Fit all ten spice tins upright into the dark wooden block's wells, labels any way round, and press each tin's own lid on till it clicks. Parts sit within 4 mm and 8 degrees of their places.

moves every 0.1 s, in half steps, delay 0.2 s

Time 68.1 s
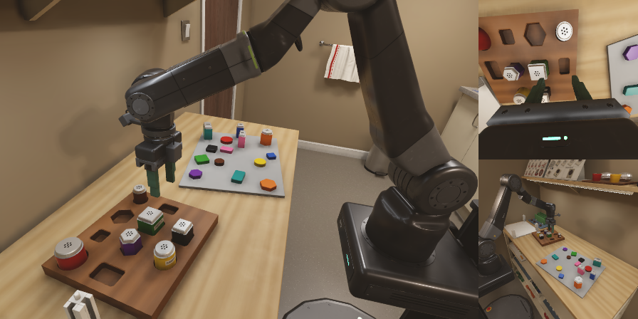C531 R465597380500600500532500595054e539486364

R543498595502494499500
R545498595500494500500
R545498595500496500500
R545498595502496499500
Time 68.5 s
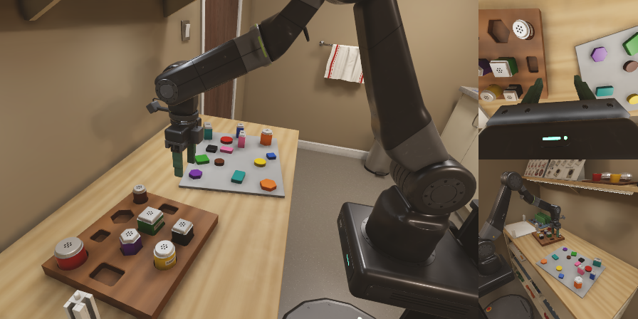C531 R474597402500600500527500596063e544483374

R543498595502494499500
R543498595500494500500
R545498595500494500500
R545498595
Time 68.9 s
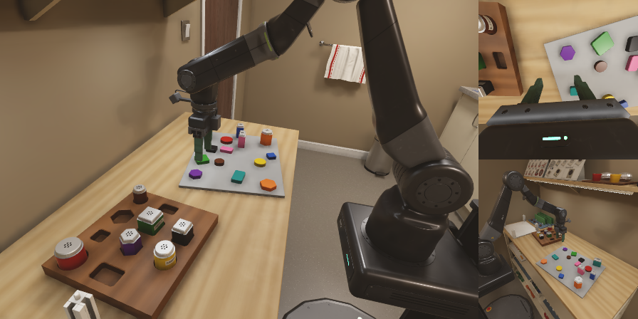C531 R484596423500600500523500597063e547482385

R544498593502496499500
R544498593502494499500
R543498593502494499500
R543500595500494500500
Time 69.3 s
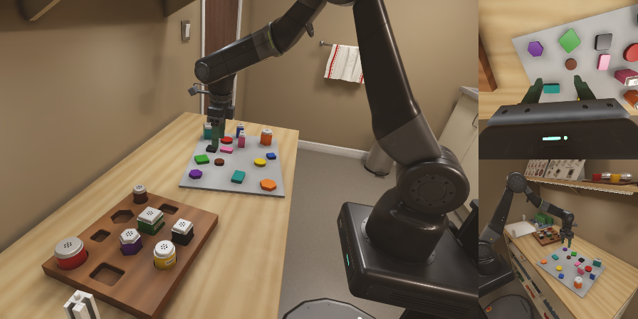C531 R493596444500600499520501598063e550484395

R545500595500494500500
R544498593
R544502591502496499500
R541506590502494499500
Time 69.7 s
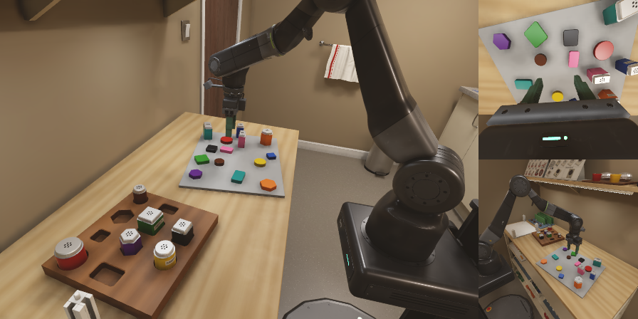C531 R503596466500600499515501599063e553487407

R538514578500494500500
R530520562
R517524534503498501500
R507522510
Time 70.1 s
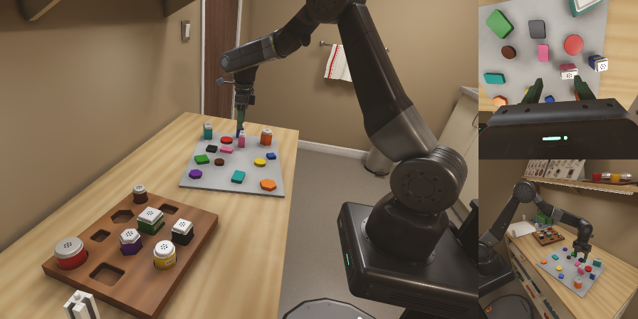C531 R512598486500600499511501599063e555493419

R503512501
hold
hold
hold
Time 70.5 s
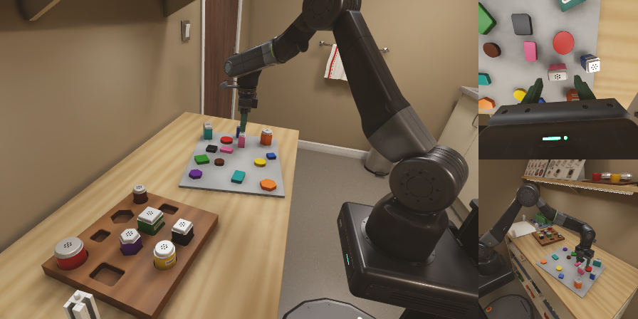C531 R514603491500600500510500599063e554496423

hold
hold
R501498496
R500498494
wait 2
